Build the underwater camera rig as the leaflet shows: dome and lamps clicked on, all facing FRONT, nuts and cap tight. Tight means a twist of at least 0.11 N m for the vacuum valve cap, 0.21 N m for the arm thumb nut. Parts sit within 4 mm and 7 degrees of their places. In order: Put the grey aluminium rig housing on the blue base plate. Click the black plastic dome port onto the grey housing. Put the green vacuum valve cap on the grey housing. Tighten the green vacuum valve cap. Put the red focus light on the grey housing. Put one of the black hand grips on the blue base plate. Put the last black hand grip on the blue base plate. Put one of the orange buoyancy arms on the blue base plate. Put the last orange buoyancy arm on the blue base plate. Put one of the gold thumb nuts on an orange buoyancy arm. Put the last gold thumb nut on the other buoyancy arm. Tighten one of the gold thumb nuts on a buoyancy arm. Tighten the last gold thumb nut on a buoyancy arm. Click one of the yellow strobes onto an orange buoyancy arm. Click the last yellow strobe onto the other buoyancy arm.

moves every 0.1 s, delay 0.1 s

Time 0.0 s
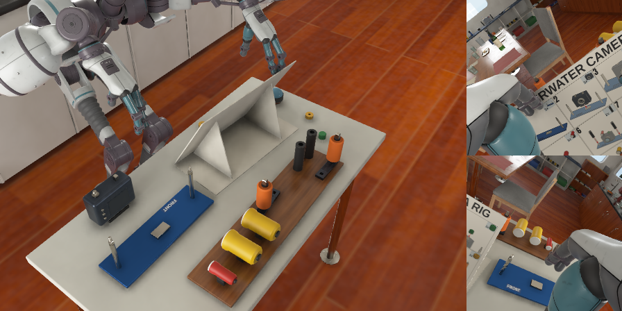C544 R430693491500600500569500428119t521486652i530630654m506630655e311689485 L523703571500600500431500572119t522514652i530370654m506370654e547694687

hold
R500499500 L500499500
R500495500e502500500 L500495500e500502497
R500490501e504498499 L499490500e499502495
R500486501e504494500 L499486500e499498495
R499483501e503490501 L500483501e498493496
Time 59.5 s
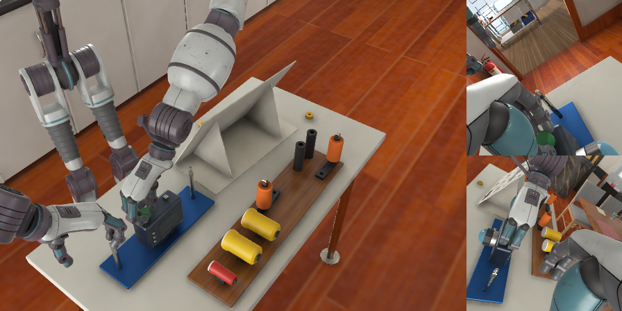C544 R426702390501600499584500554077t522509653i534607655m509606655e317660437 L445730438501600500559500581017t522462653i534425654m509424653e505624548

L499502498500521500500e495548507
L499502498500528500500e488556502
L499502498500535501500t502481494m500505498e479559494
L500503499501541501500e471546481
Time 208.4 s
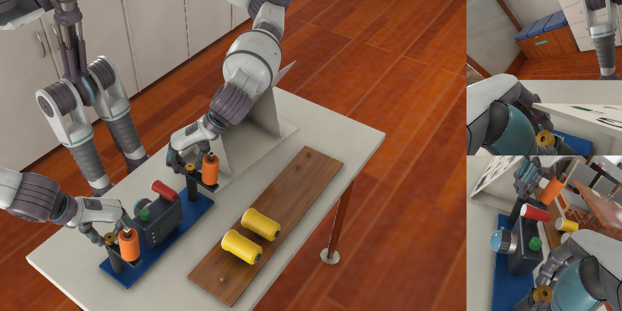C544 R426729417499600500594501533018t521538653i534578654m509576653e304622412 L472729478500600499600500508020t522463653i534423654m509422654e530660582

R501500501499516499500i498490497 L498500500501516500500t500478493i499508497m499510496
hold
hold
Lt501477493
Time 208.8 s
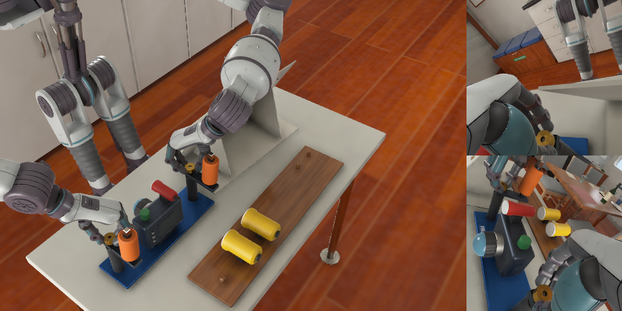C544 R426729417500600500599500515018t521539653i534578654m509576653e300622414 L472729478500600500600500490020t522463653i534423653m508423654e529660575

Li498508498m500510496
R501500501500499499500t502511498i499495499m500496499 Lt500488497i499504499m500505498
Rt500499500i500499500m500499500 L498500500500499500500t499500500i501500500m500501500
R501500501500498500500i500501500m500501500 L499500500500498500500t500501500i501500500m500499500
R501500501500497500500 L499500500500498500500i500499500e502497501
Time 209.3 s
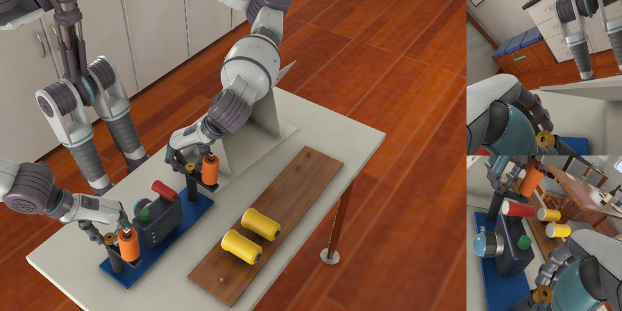C544 R426729418501600500599500516019t521538653i534578654m509577653e300622414 L472729478500600500600500490020t522463653i533423654m509422654e529660575

R500500501500492500500t500500499i500502500m500502500 L499501500500493500500t500500499i499499500m500499500
R500500500500484500500i500502500m500502500e509497495 L499500500500484500500i500498500m500499500
R500500500500476501500t500499500i500503500m500503500 L500500500500476500500t500501500i500497500m500497500
R501499501500471501500i500502500 L501500501500471500500i500498500m500498500
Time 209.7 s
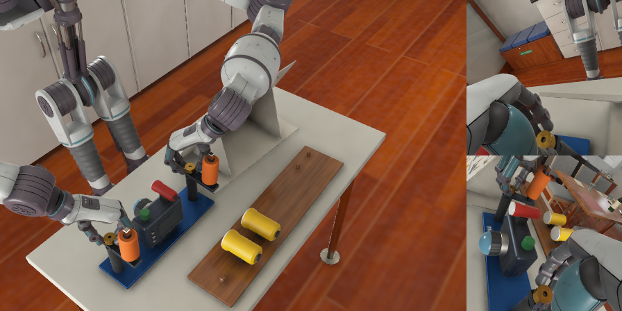C544 R426729418501600499597500524023t520536653i534580654m509578653e302622413 L472729477501600500600499498024t522466653i534422654m509421654e530659578

R501500501501468500500t500499500i499500500 L500500501499469501500i500500499e505501532
R501500500501466500500i500498500 L500500501499466501500i500501500m500498500
R500501499501462501500 L501500500499462500500i500499501
R500501500500460501500 L500500500499459500500i500498501e499510536
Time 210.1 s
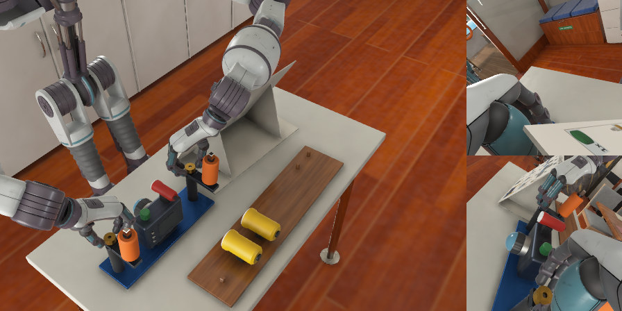C544 R426729418501600499580499560027t520534653i533581654m509581653e309622409 L472729478501600501593499537027t522467653i534420653m509419654e532659589

R501501500500459501500t500499500i500501500m500501500 L500499501499459500500e493521535
R501500500500459501500 L499500501498459500500i500499500
R501500500500459502500i500502500 L500499500498459500500t499500500i500499500
R500501500500459502500t501500500e543502490 L500499500498459500500i500499500
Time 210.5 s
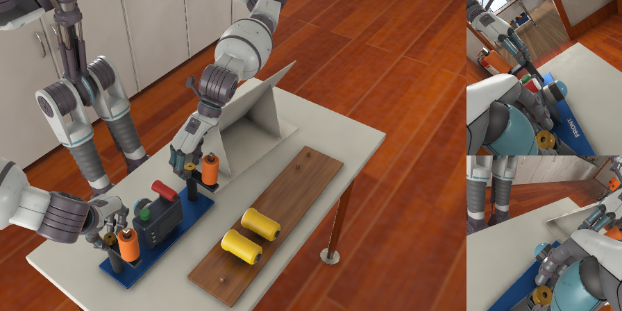C544 R426729418502600500529500596028t521533653i534581654m509581653e323625404 L472729478500600502553498585029t522467653i534419654m509417654e530666601

R500501499499460502500 L500500500499459499500i500499500
R500500499499465502500 L500500500499464499500i500499500
R500501500499473502500m500501501 L500499499499473499500
R500501500499485502500i500501501 L501499500499485499500
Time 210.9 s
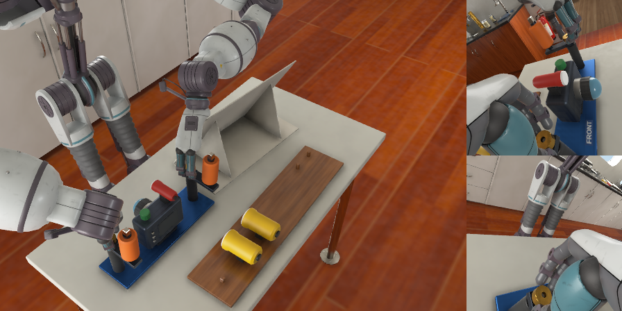C544 R426729418502600500476500597029t521533653i534582654m509582653e338626401 L471729478499600501501499600029t521467653i534418654m509417654e524677606

R500501500499494501500
R499500500500499501500m500501500
Rt500500501 L500501500500500499500
hold
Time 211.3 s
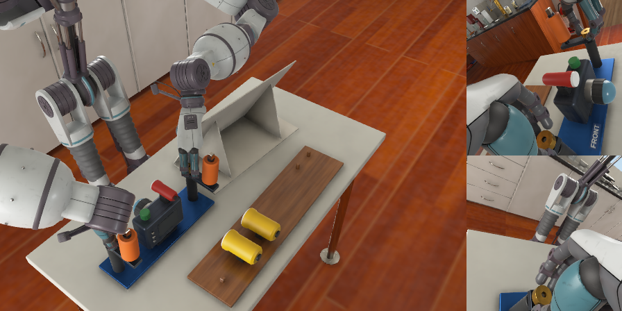C544 R426729418501600500462500593030t521533653i534583655m509583654e342626401 L472729478500600500488500599030t521467653i534417654m509417654e521681606

Rt500499500i500499500 Li500499500
Rt500503500i500495500m500496500 Lt500496500i500503500m500503500
R500501500500502500500t500506500i500494500 L499500500500501500500t500495500i500504500m500505500
Rt500505500m500495500 L499500500500502500500t500495500
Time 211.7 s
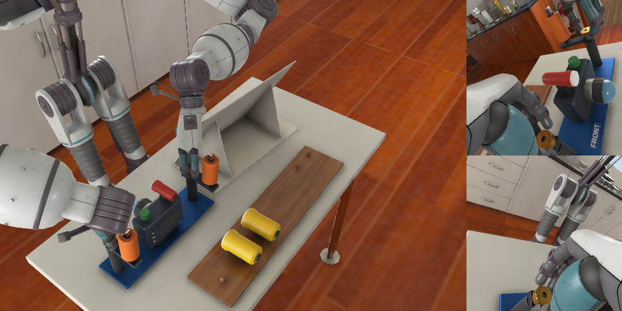C544 R426729418500600500463500593027t521533653i534580655m509582654e342626401 L472729478500600500488500599027t521466653i534418654m509418654e521681606

R500501500500503500500t500504499i499498499m500499499e499497500 L500500500500503500500t500501500i500504500m500503500
R500500500500503500500t501514496i499494498m500495498 L500500500500503500500t502486496i499505498m500506497
R500500500500503500500t502523492i498490496m500492496 L500500500500503500500t503472490i498511496m500512494
R499500500500508500500t503527491i498487496m499489496 L500500500500508500500t504467487i498513495m499514493
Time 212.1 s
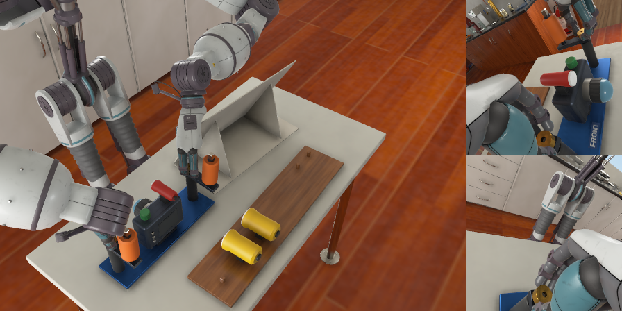C544 R426729418500600500466500594022t521536653i533578654m509579654e341625401 L472729478500600500491500600022t522464653i534423654m509421654e522680606

R499500501500516500500t503528490i498487495m499489495 L500499500500516500500t502472490i498510497m499512495
R500499501500526500500t504530489i498485495m499487495 L500500500500527500500t502470489i498511497m499513495
R500499501500535499500e468497506 L500500500501535500500t502468488i498512496m500514494
R500499501500540499500t505528491m500490497 L500500499501540501500t502470489
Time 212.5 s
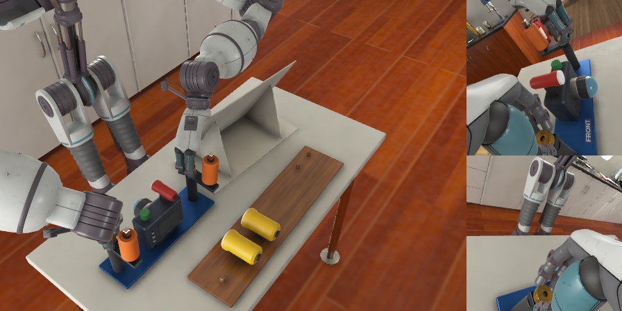C544 R426729417499600500492500600018t520538652i534576654m508576653e336626401 L472729478501600500519500598018t522461652i533423653m508422654e525675607

R500499501500541499500t505526491i497487496m500491497 L500500499500541501500t502473490i499511496m500513495
R499500501500541499500t505523493i497489497m500492497 L500500499500540501500t501474491i499509497m500512495e514471476
R500500500500541499500t505521494i498491497m500494497 L500500499500540501500t501476492i499508498m500511496
R501500500500542498500t508517496i498493498m500494498 L499500499501541501500t501477492i498507498m500510496
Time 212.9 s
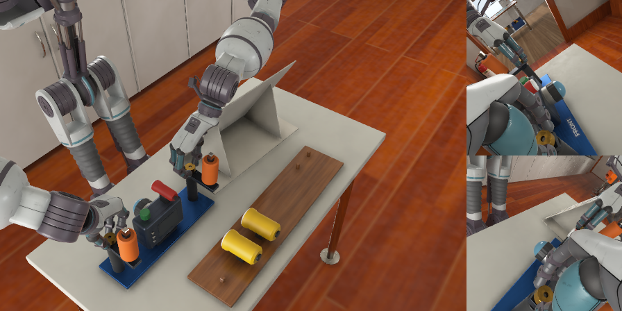C544 R426729418499600499540501591017t517538652i535575654m508576653e321625405 L472729478501600500563499578018t522461653i534424653m509422654e531662600

R502500499500541498500t511513497i497496498m500495498e464493513 L499500499501541501500t501478493m499510496
R503499499499538498500t512512497i497498499 L499500499501537501500t501479493i499506498
R504500497499535498500t511510498i497500500m501493498 L499500499501534501500m499509496
R503500498499533498500t505514497i498499500m500489497 L499500499501532500500t501479493e495496466
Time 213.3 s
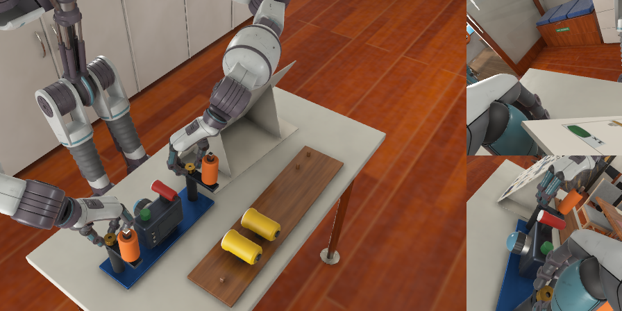C544 R425729418498600500585501553018t523538653i534573653m508580654e308623410 L472729478500600499596500529019t522462653i533423654m508422654e531660588

R501500499499529498500t500519494i498494498m500489496 L498500500501529499500i499507498
R501500499499524498500t499520494i498492497 L498500500501524499500t501478493i498508498m500510496
R501500499499515499500t498518494 L498500500502515500500t501476492i498509497m500511496
Rt497517495i498494498m500491496
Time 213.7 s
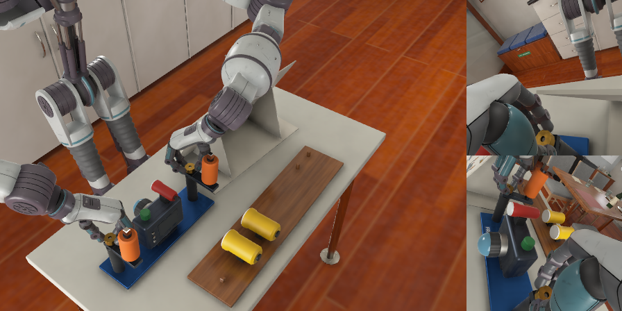C544 R426729418500600500598500518017t526538653i534574654m508578654e301622413 L472729478500600499600500492019t522462653i533423654m508422654e530659577

Rt497516495
Ri499495499 Li499508498
Rt497515496m500492497 Lt500477492i499507498m500510496
R500500498500499499500t499507498i500498499m500496498 L499500500500500500500t500489497i500503499m500505498
R500500498500498499500t501500500i499500500m500499500 L499500500500499500500t500501500i500500499m499500500
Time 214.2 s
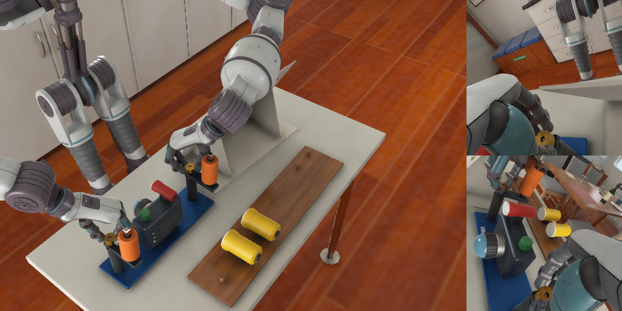C544 R426729418500600500599500515018t525538653i534574654m508578654e300622413 L472729478500600500600500490019t522462653i533424654m508422654e529658574

R500500498500497500500t500499500i499501500m500501500 L499500500500498500500i500499500m500499500
L499500500500498500500
R500501499500492501500t499499500i500501500m500501500 L499500500500492500500t500499500i500499500m500499500
R500501499500483500500t499499500m500502500 L499500500500483500500t500501500i500498500m500498500e504500517
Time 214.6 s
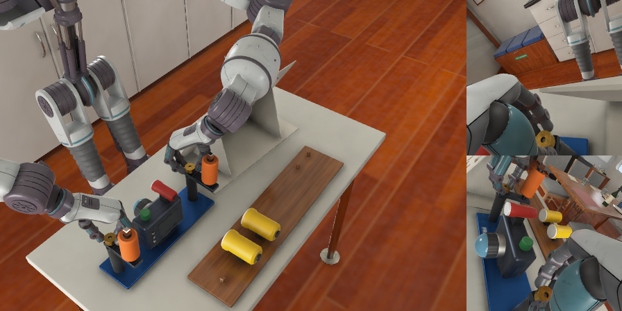C544 R426729418500600500598500518021t526536653i533576654m508580654e301622413 L472729478500600500600500492023t522465653i533422654m508421654e529659575

R500501499500474500500t499497499i500503499m500503499 L500500500500475500500
R500500500500470500500 L501501501500471500500
R500500500500467501500t500498500m500501500 L500500501499468500500e505500532
R501500500500465501500i500502500 L500500501499465500500
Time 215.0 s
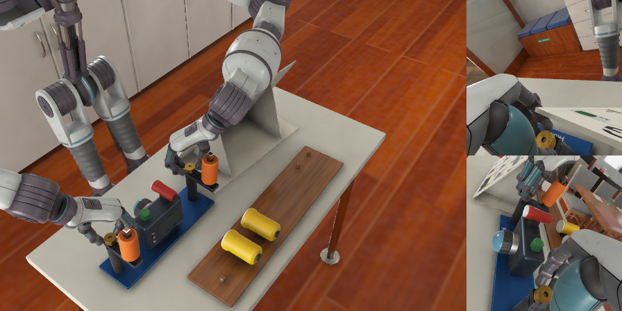C544 R426729418501600499589500546026t525534653i534579654m508582653e305622411 L472729478501600501597499522026t521466653i533421654m508419654e531659583

R501499500500461501500t498500501i500503501m501500501e534502486 L500499500499462500500
R500500500501459501500 L499501501499460501500e498512536
R501500500501458501500t497500500i500502501 L500500501498460501500e493522535
R501499500501459501500 L500499501498460500500
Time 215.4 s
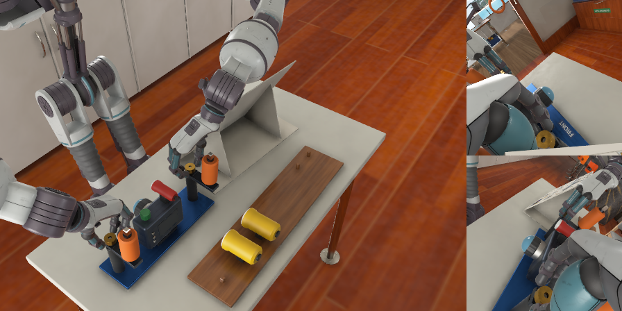C544 R426729418501600499555501584029t524533653i534582654m509583654e316623406 L472729478501600502574498567026t521466653i533420654m508419654e532660595

R500500501500459501500i500501500m500501500 L500500501499460500500t500501500i500498501m500499500
R500499500500459501500e541502491 L499499500499459499500
R501500500500459501500 L500500499499460499500i500499500
R501500500500464502500 L500500499499465499500i500499500
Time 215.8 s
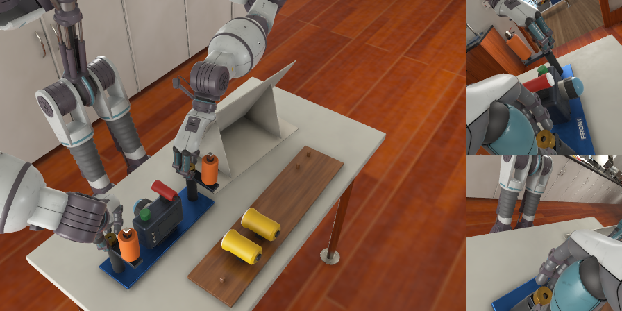C544 R426729418502600499502501600030t522533653i534583654m509583654e331625402 L472729478500600502527499596028t521466653i533419654m508418654e528669605

R500501501500472502500 L500501500499472499500m501499500
R500500501500484502500e517498497 L500500500499484499500i500498500
Li500499500
hold
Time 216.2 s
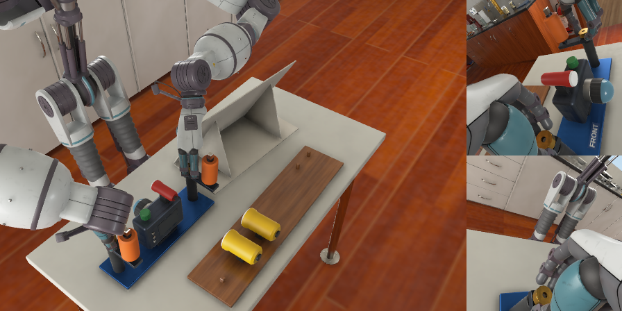C544 R426729418501600499464501593030t522533653i534583654m509584654e342625401 L472729478499600500488500599029t521467653i533418654m509417654e522680606

L500500500500500499500
Li500499500
Rt499504500i500497500m500497500 Lt500497500i500502500m500503500
R501500500501501500500t499505500i500496500m500495500 L500500500500502500500t500495500i500504500m500504500
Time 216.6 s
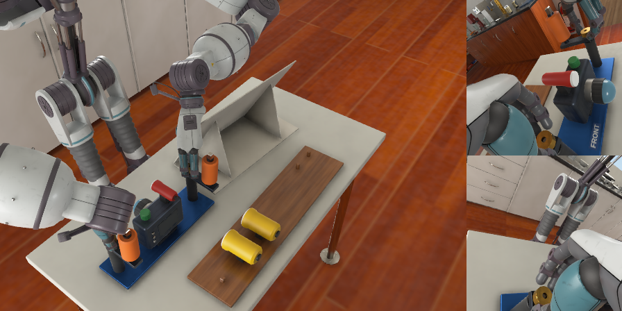C544 R426729418500600499463501593030t522533653i534583654m509584654e342625400 L472729478500600500488500599029t521467653i533417654m509417654e522680606

R501500500501502500500t500501500i500496500 L500500500500503500500
R500500500500503500500t500501500i500501500m500501500 L500500500500503500500t500501500i500504500m500504500
R500500500500503500500t501511497i500497499m500498498 L500500500500502500500t500493498m500503499
R500500500500503500500t502524493i499491497m500492496 L500500500500502500500t502478493i499508497m499509496
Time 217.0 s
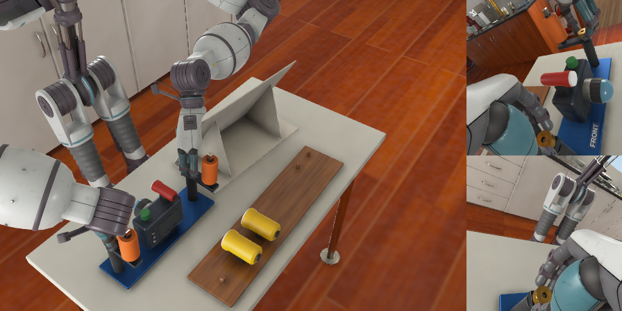C544 R426729418500600500465500594025t522534653i534579654m509579654e342625400 L472729478500600500491500600023t522465653i533421654m509420654e522679606

R500500500500508500500t504536487i498484495m499485494 L500501500500508500500t503468488i498512495m499513494
R499500501500516500500t504537485i498485495m499486494 L500500500500517500500t503470490
R499500501500526499500t504537485i497484495m499486495 L500500500500527500500t503468488i498512496m499513495
R499499502500535499500t504535486m500487495e467497506 L500500500500535500500t503465486i498514495m499515493
